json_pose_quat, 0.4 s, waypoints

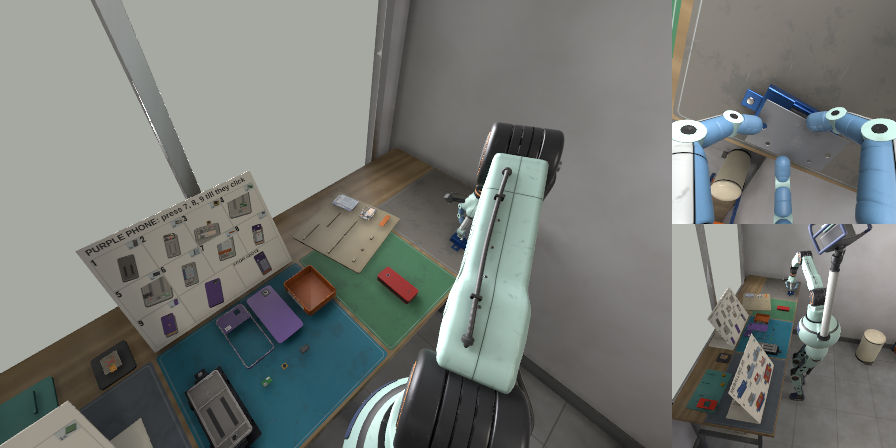R 213 -605 48, 0 -1 -100, -2 -100 1, 52, tips 0 -33 136, 31 15 136, -31 16 137. Base. Camera 27 155 768, 50 -47 -72, -69 -73 0
{"arm": {"position": [0.213, -0.605, 0.048], "rotation": [0.006, 1.000, -0.010, 0.000], "gripper": 0.052, "thumb": [0.000, -0.033, 0.136], "index": [0.031, 0.015, 0.136], "middle": [-0.031, 0.016, 0.137]}, "base": [0.000, 0.000, 0.000]}

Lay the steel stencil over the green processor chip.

{"arm": {"position": [0.213, -0.605, 0.040], "rotation": [0.008, 1.000, -0.007, 0.003], "gripper": 0.037, "thumb": [0.000, -0.031, 0.135], "index": [0.025, 0.014, 0.134], "middle": [-0.025, 0.014, 0.135]}}
